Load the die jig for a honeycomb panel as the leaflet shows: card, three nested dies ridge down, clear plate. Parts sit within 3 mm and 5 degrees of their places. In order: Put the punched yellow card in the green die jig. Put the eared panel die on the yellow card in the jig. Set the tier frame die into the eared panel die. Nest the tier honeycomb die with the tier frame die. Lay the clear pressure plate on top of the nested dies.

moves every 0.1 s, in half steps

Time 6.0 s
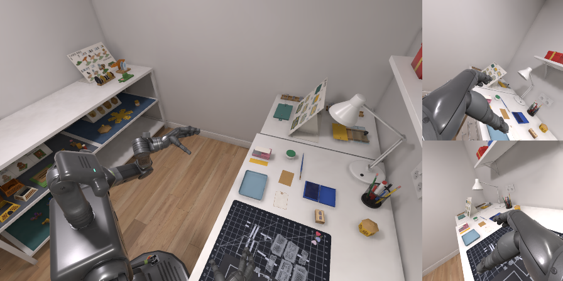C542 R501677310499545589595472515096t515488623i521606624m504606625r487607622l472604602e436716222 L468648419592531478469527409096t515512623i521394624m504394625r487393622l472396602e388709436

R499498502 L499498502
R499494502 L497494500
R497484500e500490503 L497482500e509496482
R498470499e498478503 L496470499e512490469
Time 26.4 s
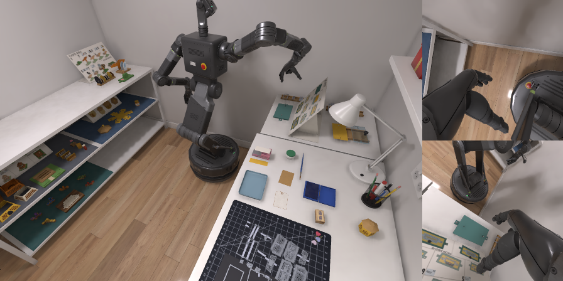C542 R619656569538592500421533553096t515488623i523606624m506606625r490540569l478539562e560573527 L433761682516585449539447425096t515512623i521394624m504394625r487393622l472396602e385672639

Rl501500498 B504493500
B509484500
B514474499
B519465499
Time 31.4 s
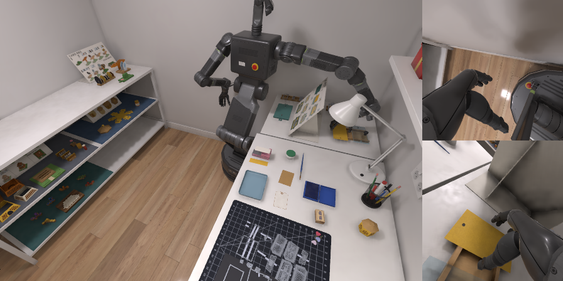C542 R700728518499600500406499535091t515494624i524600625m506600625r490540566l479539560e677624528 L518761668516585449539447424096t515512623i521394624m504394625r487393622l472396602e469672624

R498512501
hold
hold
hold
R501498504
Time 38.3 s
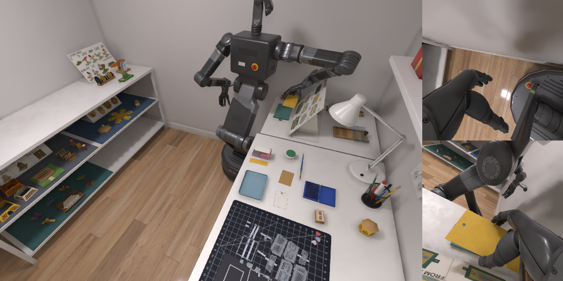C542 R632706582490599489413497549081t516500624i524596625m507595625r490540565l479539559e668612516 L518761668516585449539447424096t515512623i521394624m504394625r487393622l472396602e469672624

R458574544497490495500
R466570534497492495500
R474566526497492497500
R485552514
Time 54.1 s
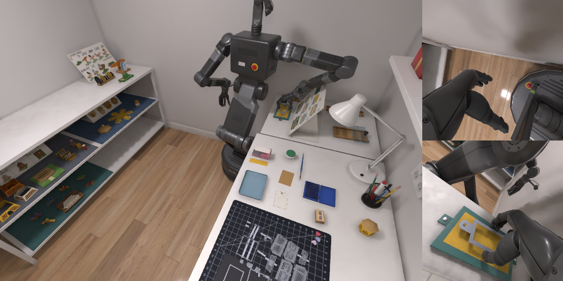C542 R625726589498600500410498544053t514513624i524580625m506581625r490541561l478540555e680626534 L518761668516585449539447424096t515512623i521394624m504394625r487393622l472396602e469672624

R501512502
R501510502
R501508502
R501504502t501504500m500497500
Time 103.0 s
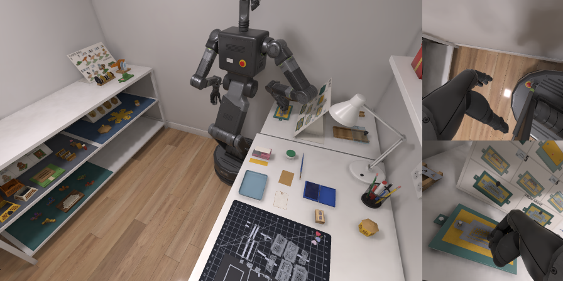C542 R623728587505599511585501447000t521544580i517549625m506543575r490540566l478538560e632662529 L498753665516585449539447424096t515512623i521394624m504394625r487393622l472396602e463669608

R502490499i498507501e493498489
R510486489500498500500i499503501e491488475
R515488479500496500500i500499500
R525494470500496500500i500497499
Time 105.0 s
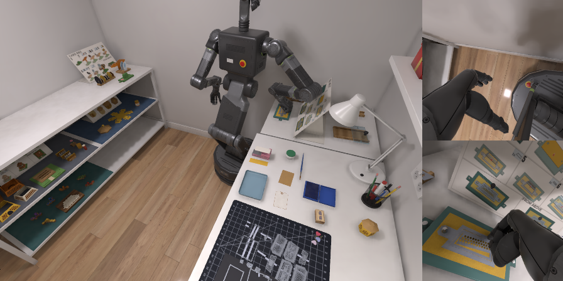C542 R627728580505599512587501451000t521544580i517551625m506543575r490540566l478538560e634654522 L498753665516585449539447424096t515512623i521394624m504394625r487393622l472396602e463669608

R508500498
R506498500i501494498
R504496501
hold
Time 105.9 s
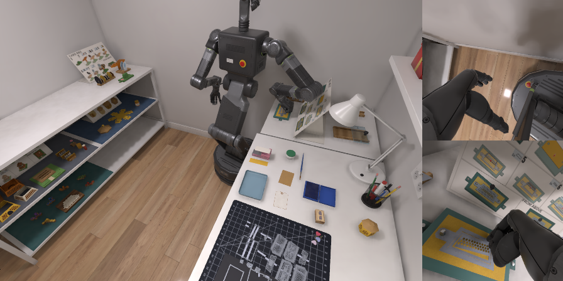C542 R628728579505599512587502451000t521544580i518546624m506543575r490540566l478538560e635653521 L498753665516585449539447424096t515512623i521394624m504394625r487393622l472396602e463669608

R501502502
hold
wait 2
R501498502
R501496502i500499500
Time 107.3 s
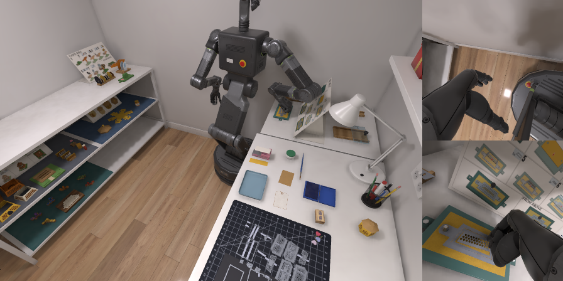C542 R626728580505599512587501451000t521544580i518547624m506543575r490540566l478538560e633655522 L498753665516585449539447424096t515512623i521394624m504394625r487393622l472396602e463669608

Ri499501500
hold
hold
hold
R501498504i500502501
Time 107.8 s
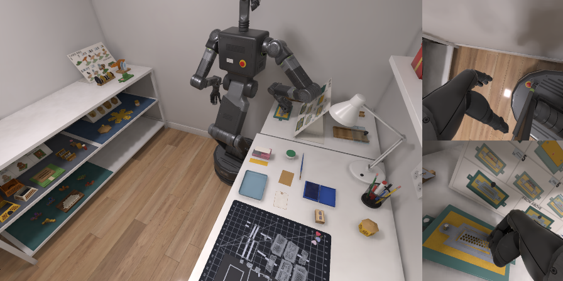C542 R626728580505599512587501451000t521544580i518546624m506543575r490540566l478538560e633655522 L498753665516585449539447424096t515512623i521394624m504394625r487393622l472396602e463669608

R500498506
hold
R500500506
R498500507
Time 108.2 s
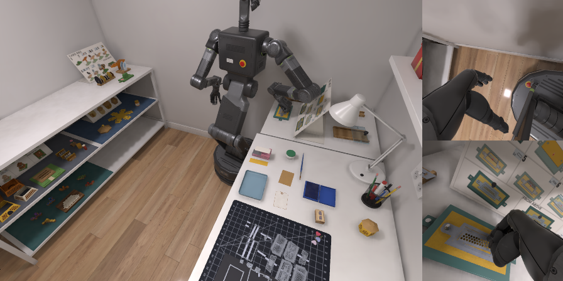C542 R625728581505599512587502451000t521544580i518547624m506543575r490540566l478538560e632656522 L498753665516585449539447424096t515512623i521394624m504394625r487393622l472396602e463669608

R497500505i499501500
R497500503
hold
hold
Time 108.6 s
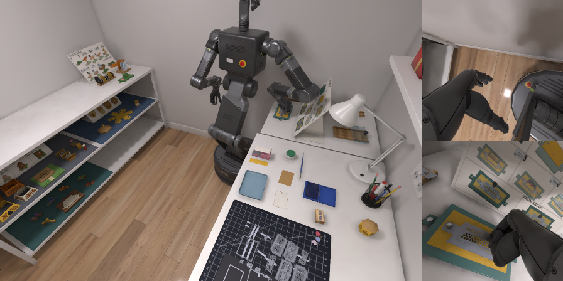C542 R625728582505599512587501451000t521544580i518546624m506543575r490540566l478538560e632657522 L498753665516585449539447424096t515512623i521394624m504394625r487393622l472396602e463669608

R501498502i500502501
hold
R501492504
R500488508500498500500
R498486523500496500500
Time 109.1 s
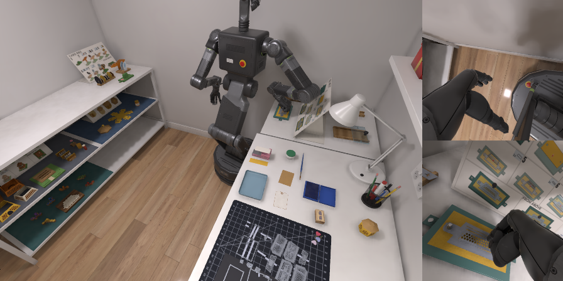C542 R625727582505599512587502452000t521544580i518548625m506543575r490540566l478538560e632657523 L498753665516585449539447424096t515512623i521394624m504394625r487393622l472396602e463669608

R496488538500492500500e500518523
R493492552500490500500e498528532
R493496558498490501500
R492504556498490501500
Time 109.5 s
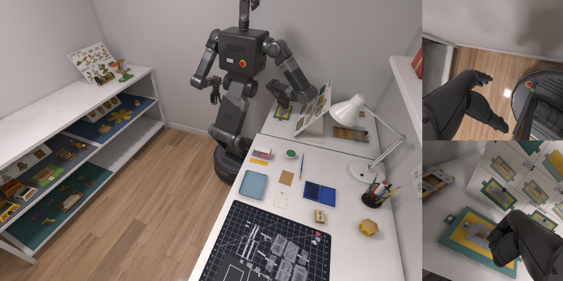C542 R624726592504599512590501457000t521544580i518548625m506543575r490540566l478538560e631663529 L498753665516585449539447424096t515512623i521394624m504394625r487393622l472396602e463669608

R495508545500490500500
R498510530
R500510515
R501506504
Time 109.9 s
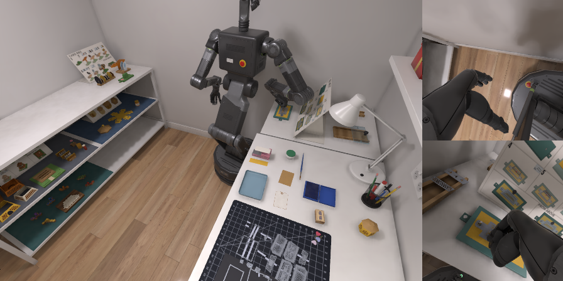C542 R623728598503599512592501461000t521544580i518548625m506543575r490540566l478538560e630667533 L498753665516585449539447424096t515512623i521394624m504394625r487393622l472396602e463669608

R502502501
R506500498
R508500498
R508500498
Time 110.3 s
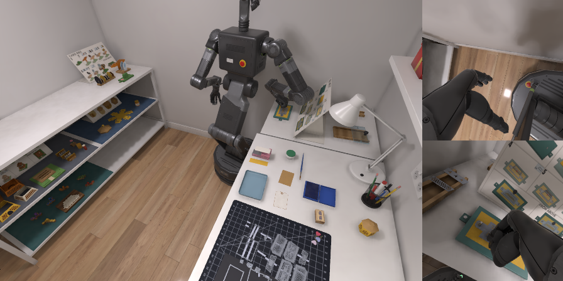C542 R624728598503599512592501461000t521544580i518548625m506543575r490540566l478538560e630666533 L498753665516585449539447424096t515512623i521394624m504394625r487393622l472396602e463669608

R505500497
R505498497
R505498497
hold
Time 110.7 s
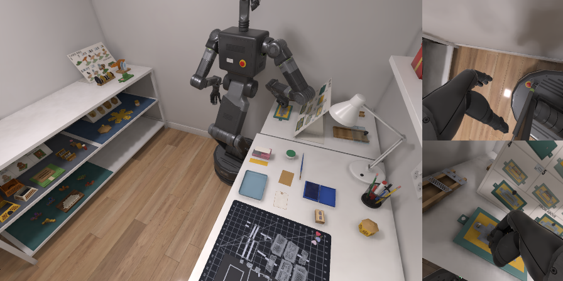C542 R625728597503599512592501461000t521544580i518548625m506543575r490540566l478538560e631665532 L498753665516585449539447424096t515512623i521394624m504394625r487393622l472396602e463669608

R502500501
hold
hold
R500498500
R499498498
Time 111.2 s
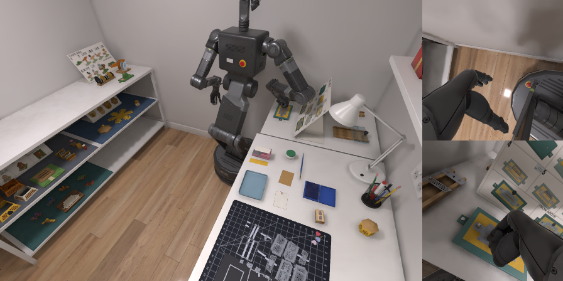C542 R625728597503599512592501461000t521544580i518548625m506543575r490540566l478538560e631665532 L498753665516585449539447424096t515512623i521394624m504394625r487393622l472396602e463669608

R498500494
R498498492
R499492488
R500486484
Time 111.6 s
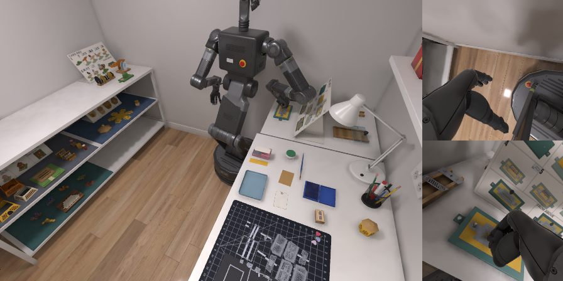C542 R625727594503599512592501461000t521544580i518548625m506543575r490540566l478538560e631664530 L498753665516585449539447424096t515512623i521394624m504394625r487393622l472396602e463669608

R501482473
R503480464
R502484462
R499490467
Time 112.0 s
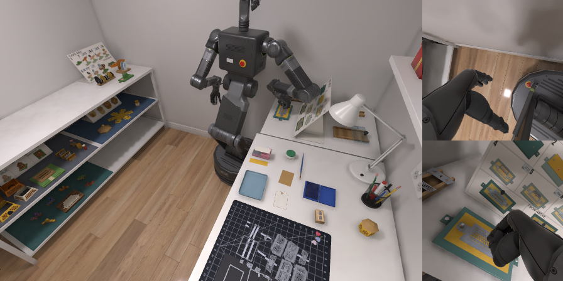C542 R625724586503599512592501461000t521544580i518548625m506543575r490540566l478538560e633657525 L498753665516585449539447424096t515512623i521394624m504394625r487393622l472396602e463669608

R499494482e510480489
R501496496e508492500
hold
hold
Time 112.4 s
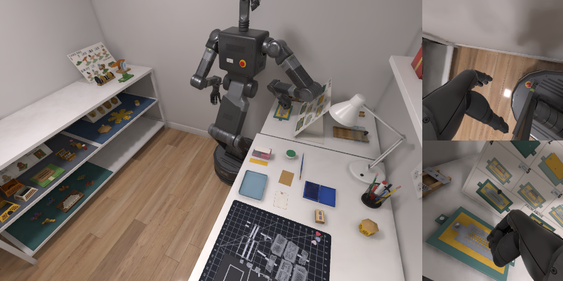C542 R625723585503599512592501461000t521544580i518548625m506543575r490540566l478538560e635655523 L498753665516585449539447424096t515512623i521394624m504394625r487393622l472396602e463669608

hold
Rt499501507i499509503m500500504
Rt498493527i499524504m499504520
Rt496470542i502542503m499525542l501501499
Rt495447535i505547499m500548544
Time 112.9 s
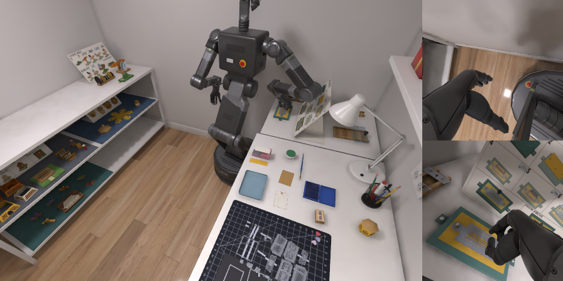C542 R625723585503599512592501461022t518529616i518578629m505555608r490540566l478539560e635655524 L498753665516585449539447424096t515512623i521394624m504394625r487393622l472396602e463669608

Ri503535496m501557528
Rt498471501i503515497m501539509
Ri503508498m501517501
Rt500495499i503507498m501507500
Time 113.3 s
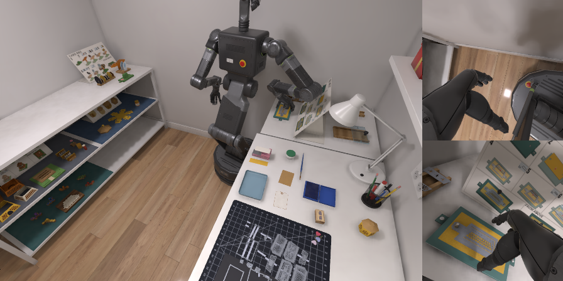C542 R625723585503599512592501461096t515490624i522602626m506603626r490540566l478539559e635655524 L498753665516585449539447424096t515512623i521394624m504394625r487393622l472396602e463669608

Rt500497499
hold
R501498504t500502501i500497501m500498500
R508486514499496498500t500506501i500495501m500495499
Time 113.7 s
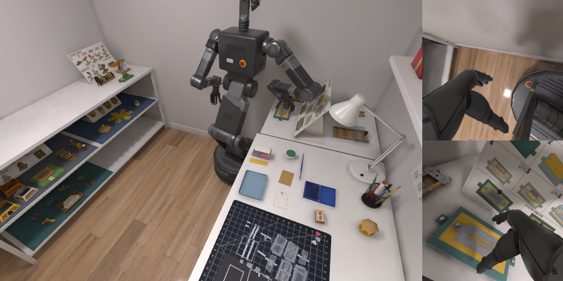C542 R625723585503599512592501461096t515489623i523604625m507605626r490540566l478539559e635655524 L498753665516585449539447424096t515512623i521394624m504394625r487393622l472396602e463669608

R518474528501490498500t500505501
R534468551501482496500i500499500m499500500
R550466569502476493500i500499500m500499500
R561466581502472493500
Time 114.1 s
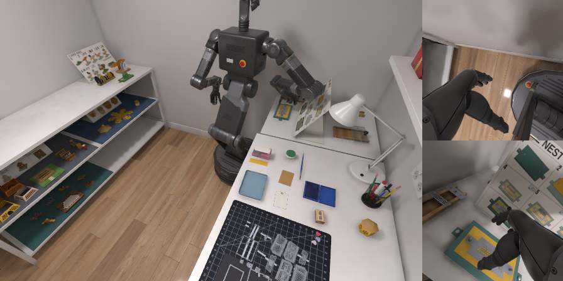C542 R633717597505599514597498475093t515493624i523601625m506602625r490540566l478539559e639655527 L498753665516585449539447424096t515512623i521394624m504394625r487393622l472396602e463669608

R565466580502470493500e539484529
R567464579504468493500e542474526
R568458577506468492500e542466518
R570450568507468494500
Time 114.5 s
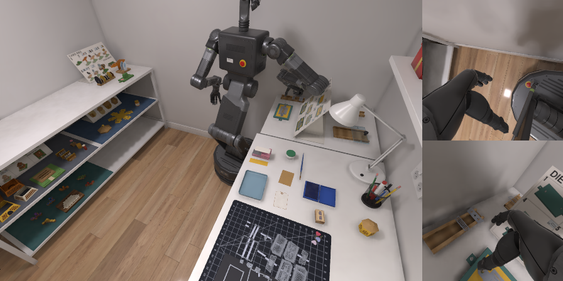C542 R647709613507598518600493498093t515493624i523600625m507601625r490540566l478539559e647651533 L498753665516585449539447424096t515512623i521394624m504394625r487393622l472396602e463669608

R571442557507470494500
R572430543509472495500
R567420527512474497500
R562412508512478499500
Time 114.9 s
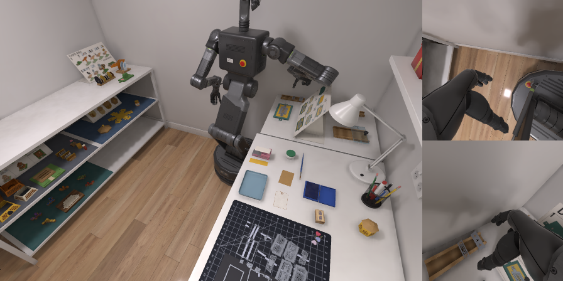C542 R662693621505597526598490517092t515493624i523600625m507601625r490540566l478539559e654636531 L498753665516585449539447424096t515512623i521394624m504394625r487393622l472396602e463669608

R558408493510482499500
R554406479511488501500
R552406469509492504500
R549410460508494506500
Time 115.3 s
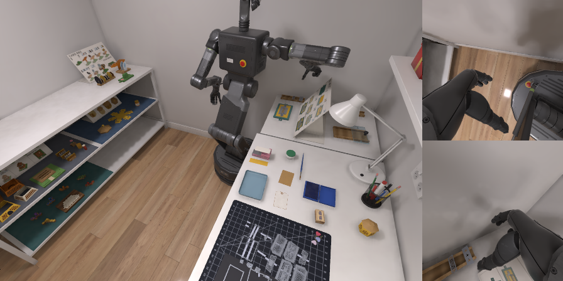C542 R672677617502595532596490524092t515493624i523600625m507601625r490540566l478539559e655605523 L498753665516585449539447424096t515512623i521394624m504394625r487393622l472396602e463669608

R549414452506496507500e448334475
R549424443504502507500e437356480
R553430436503506510500
R559440428499510511500
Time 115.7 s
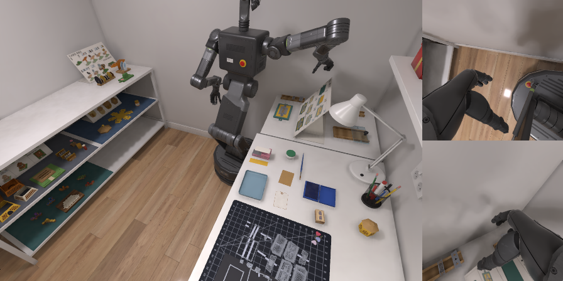C542 R684658602496594535597495523092t515493624i523600625m507601625r490540566l478539559e643573519 L498753665516585449539447424096t515512623i521394624m504394625r487393622l472396602e463669608

R561456426493516512500
R564476423487520514500e472402564
R568496422483524513500e494418586
R569516425480528510500e516448591
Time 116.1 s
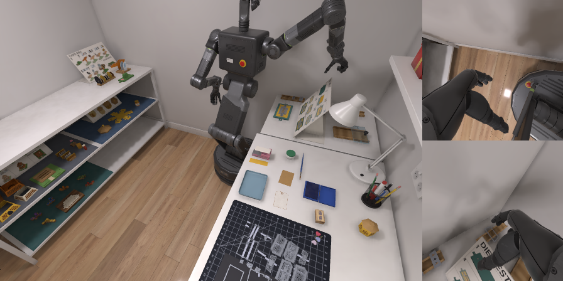C542 R698655585492596527600506507092t515493624i523600625m507601625r490540566l478539559e637553531 L498753665516585449539447424096t515512623i521394624m504394625r487393622l472396602e463669608

R566530428477530508500e532474587
R559542428477530506500e542500570
R557550427478528504500e548518555
R551556428478526504500e550536532
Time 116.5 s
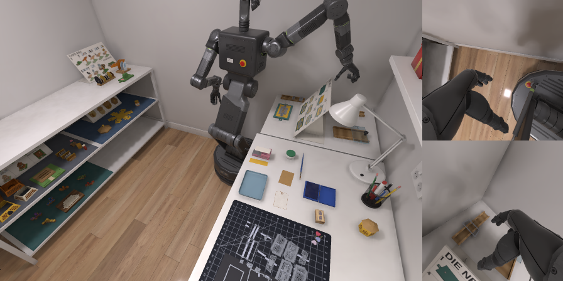C542 R710665569492599514598510485092t515493624i523600625m507601625r490540566l478539559e646551548 L498753665516585449539447424096t515512623i521394624m504394625r487393622l472396602e463669608

R547560429480524501500e547548514
R543564428481522499500e544558494
R540564427483520498500
R536562424485516498500
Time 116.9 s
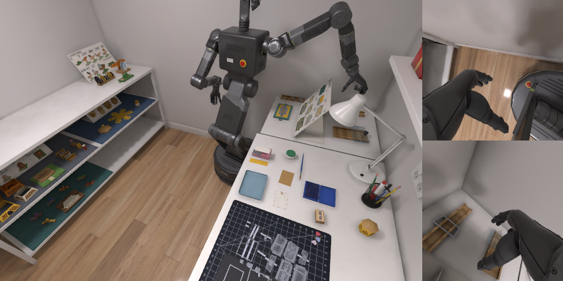C542 R720679552493600502595508469092t515493624i523600625m507601625r490540566l478539559e656563549 L498753665516585449539447424096t515512623i521394624m504394625r487393622l472396602e463669608

R529564422488512495500
R524564419490510494500
R522562420495508495500
R517562417497504495500
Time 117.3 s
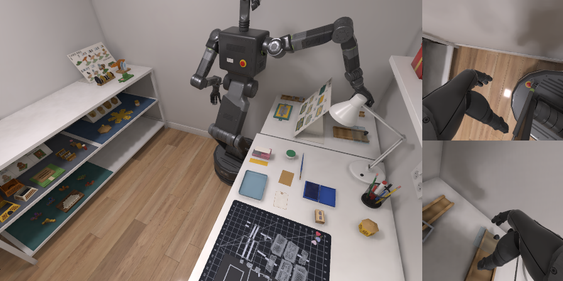C542 R725693534495600497593503462092t515493624i523600625m507601625r490540566l478539559e660578540 L498753665516585449539447424096t515512623i521394624m504394625r487393622l472396602e463669608

R513562418498500494500
R511564416500500494500
R509564419502498493500
R504568424503496495500
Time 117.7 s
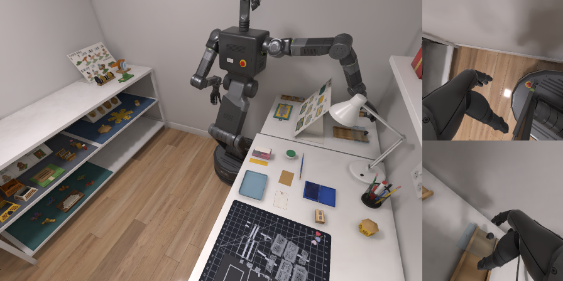C542 R727707516499600498593500463092t515493624i523600625m507601625r490540566l478539559e658594528 L498753665516585449539447424096t515512623i521394624m504394625r487393622l472396602e463669608

R501568435503496495500
R501558456
R503542479501498498500
R502522493
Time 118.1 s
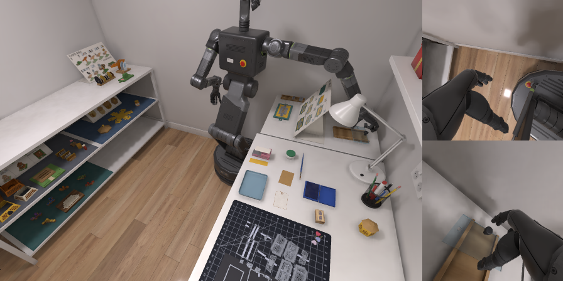C542 R727718507501600500594499465092t515493624i523600625m507601625r490540566l478539559e655609522 L498753665516585449539447424096t515512623i521394624m504394625r487393622l472396602e463669608

hold
hold
hold
hold
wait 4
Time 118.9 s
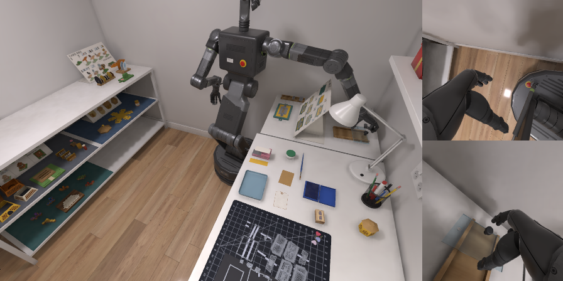C542 R727719507501600500594499465092t515493624i523600625m507601625r490540566l478539559e654611521 L498753665516585449539447424096t515512623i521394624m504394625r487393622l472396602e463669608

R497510505
R498526507
R499534504
R501534504
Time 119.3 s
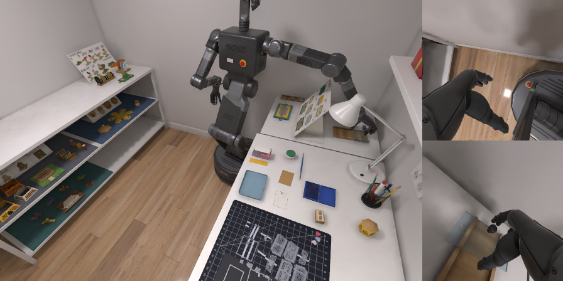C542 R727723508501600500594499465092t515493624i523600625m507601625r490540566l478539559e653616520 L498753665516585449539447424096t515512623i521394624m504394625r487393622l472396602e463669608

R501528504
R501522504
R501510502
hold
